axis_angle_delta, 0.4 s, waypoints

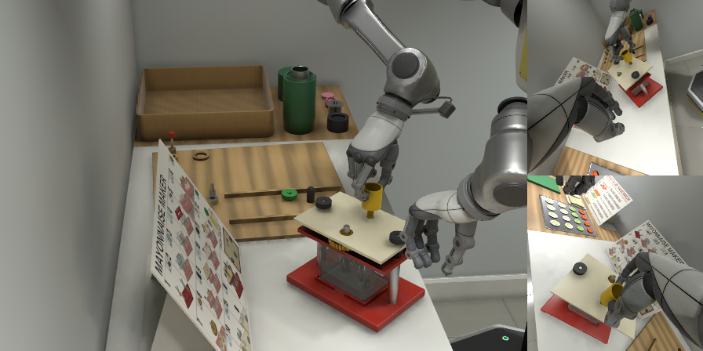R 599 81 198, 3 1 -100, 93 37 3, 17, tips 16 27 122, 18 73 123, 7 48 68, -11 47 60. L 654 359 248, 0 0 -100, -22 98 0, 14, tips 16 -35 134, 25 -66 135, 6 -66 135, -11 -66 131. Base. Camera 1283 1121 925, -36 -80 -49, -91 41 0

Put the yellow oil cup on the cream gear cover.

right position: 0.0 0.0 -1.0; gripper: 0.2; thumb: 0.0 1.3 -0.3; index: 0.2 -1.3 -0.5; middle: 0.0 -0.1 0.0; ring: 0.0 -0.1 0.0
left position: 0.0 0.0 0.0; gripper: 1.4; thumb: 0.0 0.0 0.0; index: 0.0 0.0 0.0; middle: 0.0 0.0 0.0; ring: 0.0 0.0 0.0
base: 0.0 0.0 0.0
